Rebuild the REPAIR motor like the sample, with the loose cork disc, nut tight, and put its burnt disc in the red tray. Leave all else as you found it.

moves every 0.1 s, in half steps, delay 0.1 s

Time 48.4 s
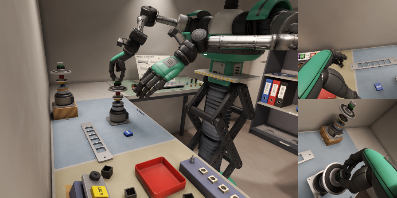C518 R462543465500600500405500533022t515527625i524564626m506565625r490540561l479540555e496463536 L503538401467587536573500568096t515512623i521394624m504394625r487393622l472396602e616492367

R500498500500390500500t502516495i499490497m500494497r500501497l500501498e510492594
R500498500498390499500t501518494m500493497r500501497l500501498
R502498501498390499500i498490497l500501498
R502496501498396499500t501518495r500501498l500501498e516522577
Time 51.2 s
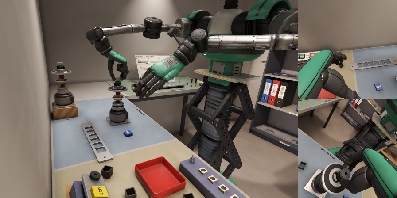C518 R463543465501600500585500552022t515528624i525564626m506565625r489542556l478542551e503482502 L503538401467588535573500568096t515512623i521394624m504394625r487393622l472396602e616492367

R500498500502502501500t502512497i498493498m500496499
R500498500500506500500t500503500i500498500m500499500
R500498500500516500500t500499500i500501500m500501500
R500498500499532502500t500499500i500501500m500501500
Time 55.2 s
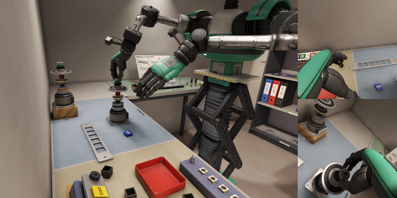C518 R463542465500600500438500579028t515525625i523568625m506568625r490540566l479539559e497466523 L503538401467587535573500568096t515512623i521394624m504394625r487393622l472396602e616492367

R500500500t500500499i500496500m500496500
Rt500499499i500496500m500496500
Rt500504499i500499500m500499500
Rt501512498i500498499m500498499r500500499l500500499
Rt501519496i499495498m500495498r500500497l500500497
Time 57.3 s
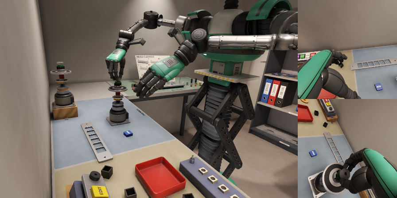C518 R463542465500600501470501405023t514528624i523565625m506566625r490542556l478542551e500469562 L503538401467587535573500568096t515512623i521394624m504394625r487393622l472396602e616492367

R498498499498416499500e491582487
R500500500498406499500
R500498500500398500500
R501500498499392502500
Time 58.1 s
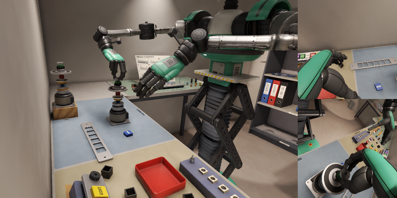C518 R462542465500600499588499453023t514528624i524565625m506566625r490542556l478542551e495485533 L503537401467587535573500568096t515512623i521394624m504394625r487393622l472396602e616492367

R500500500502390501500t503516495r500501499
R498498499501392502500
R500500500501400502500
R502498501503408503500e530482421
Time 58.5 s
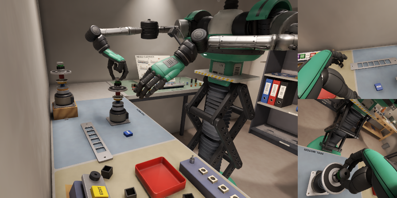C518 R462542465501600498597500524023t516528624i524566625m506566625r490543556l478542551e500484509 L503538401467587535573500568096t515512623i521394624m504394625r487393622l472396602e616492367

R499496502503434503500
R499492502503466503500
R499492502
Rt500517496
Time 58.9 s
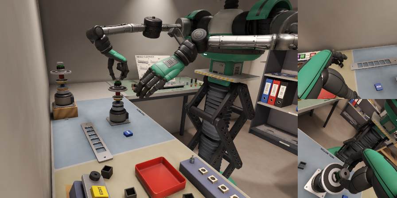C518 R463541465500600499585500552023t516528624i524566625m506565625r490543556l478542551e502481504 L503538401467587536573500568096t515512623i521394624m504394625r487393622l472396602e616492367

hold
R500498500502500501500
R500498500
hold
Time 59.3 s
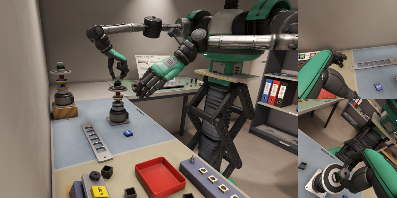C518 R463541465500600500585500552023t515528624i524566625m506566625r490543556l478542551e503481503 L503538401467587535573500568096t515512623i521394624m504394625r487393622l472396602e616492367

hold
hold
R499498502
R499496502
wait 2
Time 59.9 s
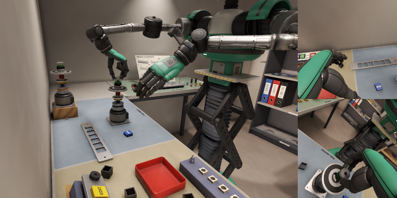C518 R462541465500600500585500552023t515528624i524566625m506566625r490543556l478542551e503481503 L503538401467587535573500568096t515512623i521394624m504394625r487393622l472396602e616492367

hold
R501486504500506500500e493484511
R503474511500514500500e483472531
R503478528500534500500e472470563
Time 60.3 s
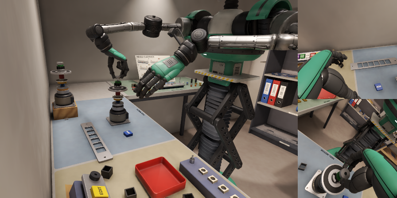C518 R462538466500600500588500548023t515528624i524566625m506566625r490543556l478542551e501478506 L503538401467587536573500568096t515512623i521394624m504394625r487393622l472396602e616492367

R507492543500552500500
R508502556500570500500
R510502561500578500500
R510502563498582499500e487490639
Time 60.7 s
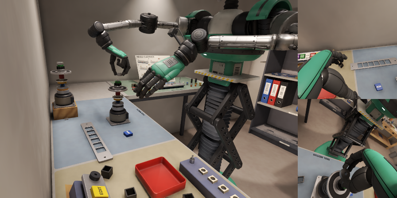C518 R464538476499600501600501507023t515528624i524566625m506566625r490543556l478542551e495475528 L503538401467587536573500568096t515512623i521394624m504394625r487393622l472396602e616492367

R510502563498584499500e501486639
R512504563500584500500e516490639
R510508561500584500500e526494632
R509520552498584499500e534502619
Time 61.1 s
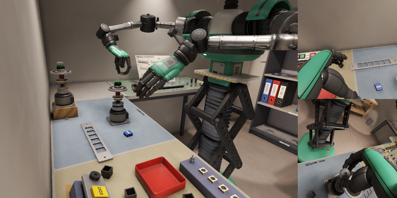C518 R466539488499600501587501451023t515528624i524566625m506566625r490543556l478542551e497472555 L503538401467587536573500568096t515512623i521394624m504394625r487393622l472396602e616492367

R507536541499584498500e537512601
R505556526499582498500e538514583
R502574515500582500500
R501586504500582500500
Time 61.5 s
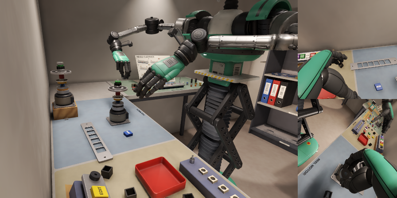C518 R466550494500600500546500411023t515528624i524566625m506566625r490543556l478542551e504475573 L503538401467587535573500568096t515512623i521394624m504394625r487393622l472396602e616492367

R501596502500582500500t502516495m500491496
R500598500499582502500
R500594500501580502500e509520513
R500578500501566502500e501516502
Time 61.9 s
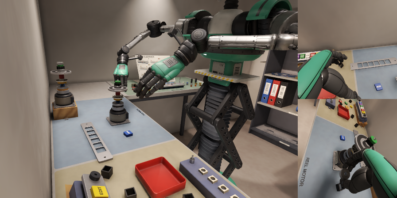C518 R467569495501600501490501400023t516528624i524566625m506565625r490543556l478542551e508479578 L503538401467588535573500568096t515512623i521394624m504394625r487393622l472396602e616492367

R500560500499552502500e497510495
R500550500499544502500e496510493
R502550499500540500500e494518490
R502564499500536500500e497542489
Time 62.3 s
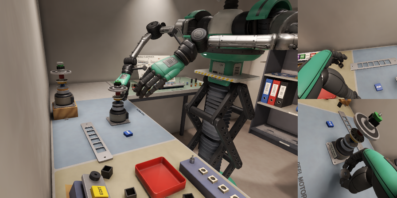C518 R467581495500600500459500409023t516528624i524566625m506565625r490543556l478542551e507482577 L503538401467587535573500568096t515512623i521394624m504394625r487393622l472396602e616492367

R498574499500528500500
R498566501499518502500
R498550501
R498532501
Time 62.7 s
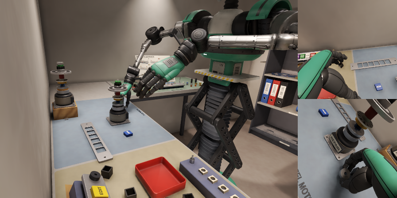C518 R467594495500600500447500415023t516528624i524566625m506565625r490543555l478542551e507491574 L503538401467588535573500568096t515512623i521394624m504394625r487393622l472396602e616492367

R498520499
hold
R500502500
hold
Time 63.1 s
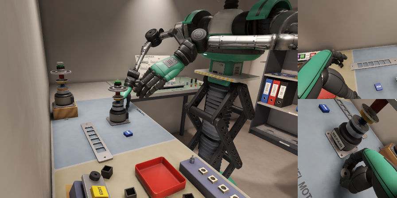C518 R467596494500600500447500415023t516528624i524566625m506565625r490543555l478542551e506493573 L503538401467588535573500568096t515512623i521394624m504394625r487393622l472396602e616492367

hold
R499498502t500508498i500496499m500496498
R500496500t499500500i500499500m500499500
R500496500t500499500i500501500m500501500
Rt500499500i500502500m500502500
Rt501499500i500503500m500502500
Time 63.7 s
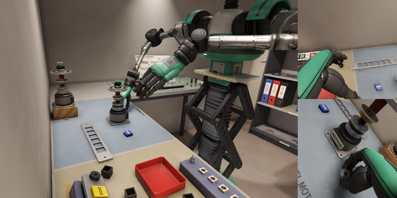C518 R467596495500600500447500415026t515526625i524566625m506567625r490543555l478542551e507493573 L503538401467588535573500568096t515512623i521394624m504394625r487393622l472396602e616492367

R502496501t501498500i500503500m500503500
R502488501t500494500i500505500m500505500r500498504l501498502
R500478500t500495500l501498503
R500466500r500498507l501498505
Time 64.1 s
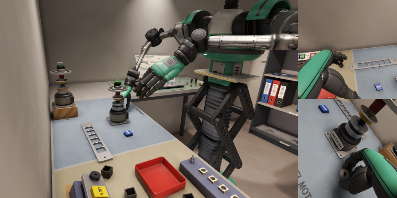C518 R467594495500600500447500415034t516522625i524571625m507571625r490542557l478540552e507492574 L503538401467588535573500568096t515512623i521394624m504394625r487393622l472396602e616492367

R500458500t500499500
R500460500
R500472500r500500502l500500502
R500486500r500500502
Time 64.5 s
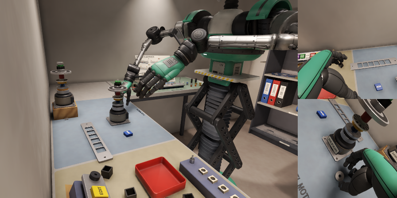C518 R467587495499600500447500415037t516520625i524573625m507573625r490541563l479539556e508488577 L503538401467587535573500568096t515512623i521394624m504394625r487393622l472396602e616492367

Rl500500502
Rr500500502l500500502
hold
hold
hold
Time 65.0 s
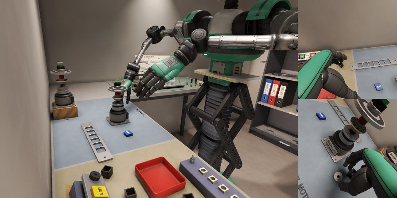C518 R467586495500600500447500415038t515520625i524573625m507573625r490541566l478539559e508488577 L503538401467588535573500568096t515512623i521394624m504394625r487393622l472396602e616492367

Ri500501501
Rt499497501i499506502m499496498
Rt499487501i497516502m498484488
R502498501t500476500i494525499m499472468
Rt500473498i493526497m500477459
Rt500479497i494517496m501488465
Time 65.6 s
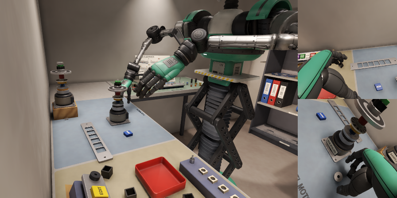C518 R467586495500600500447500415059t515498625i519598626m505546594r490541566l478539559e508488577 L503538401467588535573500568096t515512623i521394624m504394625r487393622l472396602e616492367

Rm501498481
Rm501500492
hold
R500498500500502500500t501502501i500498501
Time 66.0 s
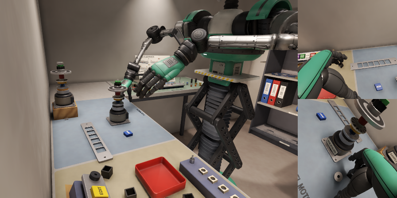C518 R467586495500600500447500415070t515488623i515601625m506544575r490541566l478539559e508488577 L503538401467588535573500568096t515512623i521394624m504394625r487393622l472396602e616492367

R498482499498508499500t501508501i500492500
R499464502495518496500t500512501i500489500
R499440502491530495500t500514501i500490496
R501424502489540495500i500490489
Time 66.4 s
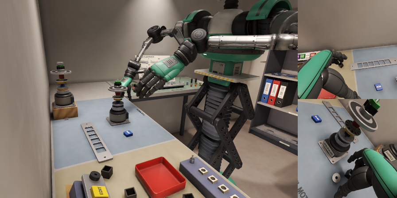C518 R467579495501600497437498422053t515498625i515590625m506544575r490541566l478539559e511487581 L503538401467587536573500568096t515512623i521394624m504394625r487393622l472396602e616492367

R502414501489544495500i501488483
R502412501489544495500t500501497i501490486
R500412500487544494500t500504493i501490492
R501412498487544494500t500510486i500497498
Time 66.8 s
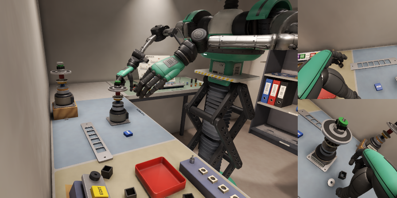C518 R467562495502599487416495445039t516505623i516576608m506544575r490541566l478539559e516484588 L503538401467587535573500568096t515512623i521394624m504394625r487393622l472396602e616492367

R501416496487544494500t500511484i500496500
R500420492487544494500t500510488
R497430481487546494500t501507495i500499500e488488491
R495442465489546495500t500500501i501496499m500500499e469488471
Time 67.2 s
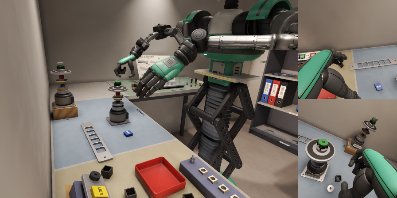C518 R467546492500597477403494475025t516518607i517572608m506544575r490541566l478539559e517481589 L503538401467588535573500568096t515512623i521394624m504394625r487393622l472396602e616492367

R493458448489544495500t500501499i500499500m500499500
R489472433489544495500i500499500
R487486420489542495500t500506497i500497499m500500498r500500499l501500499
R488496416489538495500t501502499i500501500m500501500r500499500l501500500
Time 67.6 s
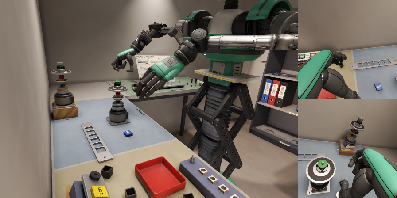C518 R465539480496595470400497506021t516520606i517570607m506543574r490541566l479539559e506481576 L503538401467588535573500568096t515512623i521394624m504394625r487393622l472396602e616492367

R490502431491528495500t501503499i501498499m500500499r500500499
R494502453494520498500t501500501i500503501m500500501r500500501l500500501
R498500477498510499500
hold
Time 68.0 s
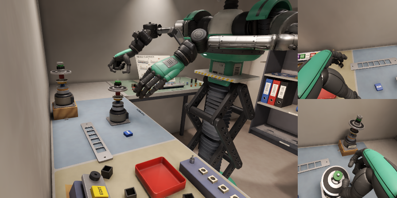C518 R463539469493594467402500521020t517522607i517571608m506544574r490540566l479539560e500483564 L503538401467588535573500568096t515512623i521394624m504394625r487393622l472396602e616492367

hold
hold
R500500500
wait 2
R500502500
hold
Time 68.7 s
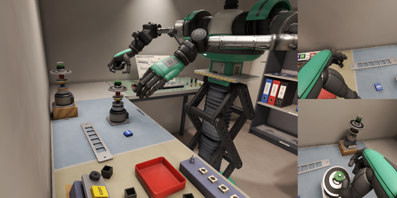C518 R463539469493594467402500521020t517522607i517572608m506544574r490540566l479539560e500483564 L503538401467587535573500568096t515512623i521394624m504394625r487393622l472396602e616492367

hold
hold
R500516492
R500534485
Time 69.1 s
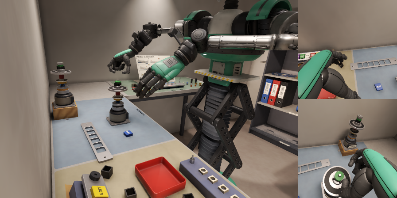C518 R463540468493594467402500521020t517522607i517572608m506544574r490540566l479539560e500484563 L503538401467588535573500568096t515512623i521394624m504394625r487393622l472396602e616492367

R498546483
R496544484e495514482
R497534489e495506482
R498522493
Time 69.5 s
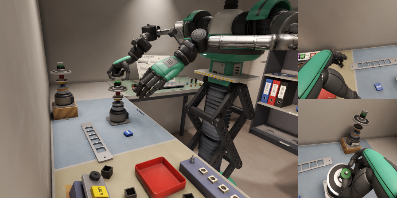C518 R462549465493594467402500521020t517522607i517572608m506544574r490540566l479539560e499487559 L503538401467588535573500568096t515512623i521394624m504394625r487393622l472396602e616492367

R501510496
hold
hold
hold
Lm500501500
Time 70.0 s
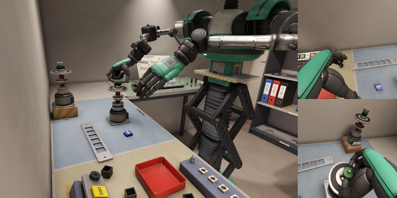C518 R463550464493594467402500521020t517522607i517572608m506544574r490540566l479539560e498487558 L503538401467587535573500568096t515512623i521394624m504394625r487393622l472396602e616492367

Li498500500m500515500r500508501l500501501
Li496500500m500547485r500538496l502520507
Li495500500m501555465r502563471l505552498
Lm502542453r502554450l507563471
Li498500500m502518464r502527451l505542452
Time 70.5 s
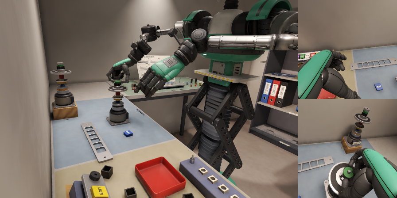C518 R463550464493594467402500521020t517522607i517572608m506544574r490540566l479539560e499487558 L503538401467587535573500568077t515512623i517395624m505446601r488446606l475434607e616492367

Lr501505472
Ll500500482
hold
Rt500505500i500495500 Lt500495501i500505501m500500499r500500499l501499498
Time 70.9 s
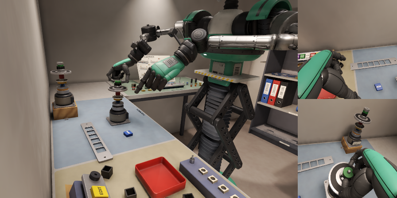C518 R463550464493594467402500521020t517522607i517572608m506544574r490540566l479539560e499487558 L503538401467588535573500568072t515512623i516395624m506456575r490460567l478462561e616492367

Lt500489501i500511501
Ri500495500 Lt500488501i500511501
Ri500495500 Lt500487500i500512500
Rt500499500i500499500 Lt500488500i500513500
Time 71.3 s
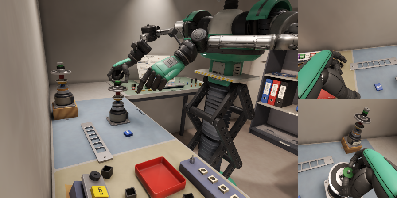C518 R463550464493594467402500521014t517527607i517567608m506544574r490540566l479539560e499487558 L503538401467588535573500568055t515501624i516406625m506456574r490460566l479461560e616492367

R500500500t500499499i500498499r500500499l500500499 Lt500487500i500513500
R500500500t500502498i501496497m500500497r500500497l500500497 Lt500486500i500513500
Rt500504498i501494497l501500497 Lt500488500i500512500
Rm500500497r500500497 Lt500490500i500505500
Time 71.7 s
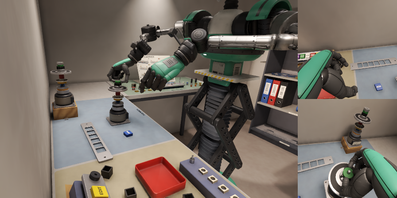C518 R462550464493594467402500521014t517526606i517566608m506544573r490540565l479539559e499487558 L503538401467588535573500568034t515487624i516420625m506456574r490460566l479461560e616492367

Rt501505498i501493498m500500497r500500497l501501497 Lt500497500i500504500
Rm500500497 Lt500498500i500503500
Rm500500497r500500497 Lt500501500i500501500
Rm500500497r499500497l500500498 Lt500495499i500505499m500500499r500500498l500500499
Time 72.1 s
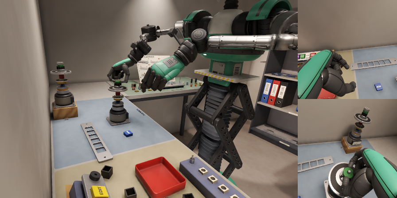C518 R462550464493594467402500521012t518527606i517565608m506544569r491540561l479540555e499487558 L503538401467588535573500568022t515479624i516428625m506456574r490460566l479461560e616492367

Lt500498500i499501500m500501500r500500499
Rt499504498m500500497r500501497l500500498 Lt500497500i500502500m500501500
Lt500494499i500506499m500500498r500500499l500500499
Lt500499500i500501500m500499500r500500501l500500501
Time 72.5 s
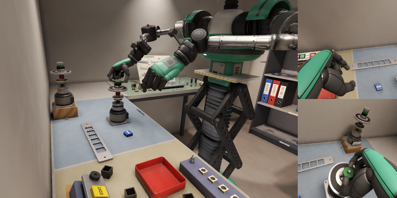C518 R462550464493594467402500521012t518528606i517565608m507544565r490541558l479540553e499487558 L503538401467588535573500568018t515476624i515430625m506457574r490460565l479461559e616492367

Rm500501498r499501499l500501499 Lt500502500i500498500
hold
Lm500500501
Rr500501499l500501499
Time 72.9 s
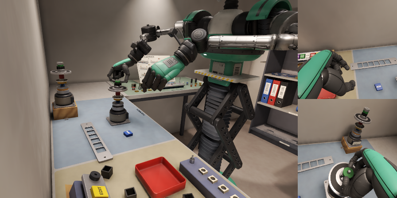C518 R462550464493594467402500521012t517528606i517565608m507545563r490542557l478541552e499487558 L503538401467588535573500568019t515477624i516429625m506456574r490460566l478461560e616492367

hold
R500494500
R500488500
R500478500 L497498510500498500500
R500468500 L491498525498496499500
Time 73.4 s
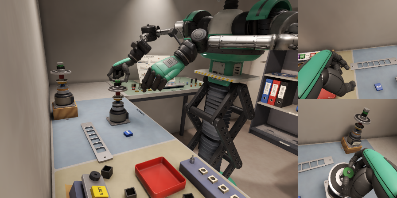C518 R462549464493594467402500521012t517528606i517565608m507545563r490542556l478542551e499486559 L503538401467588535573500568019t515477624i516429625m506456574r490460566l478461560e615492367

R505462514 L481496549499492498500
R514460541 L470494573497486495500
R523472568 L462492593497482495500
R529492591 L459492605495480495500
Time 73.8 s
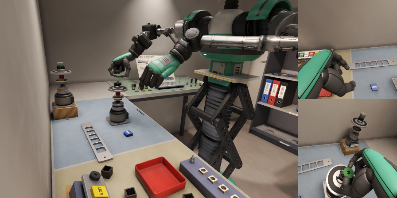C518 R464542469492594467402499521012t517528606i517565608m507545563r490542556l478542551e501484567 L498537412467589532568499573019t515477624i516429625m506456574r490460566l478461560e602496370

R534512603 L460492609495478495500
R536520605 L458490609495478495500
R534532596 L458490609495480495500
R531554585 L458492607496480493500e385484589
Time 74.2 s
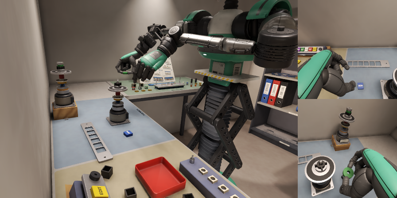C518 R470543487492594467402500521012t517528606i517565608m507545563r490542556l478542551e510483581 L491536430466591525558499582019t515477624i516429625m506456574r490460566l478461560e583499379

R522578564 L455494606496480493500e389456594
R512596539 L449496602495480495500e397436603
R505606518 L438502589495482495500e417446608
R503610505 L431510572497484495500e438472607
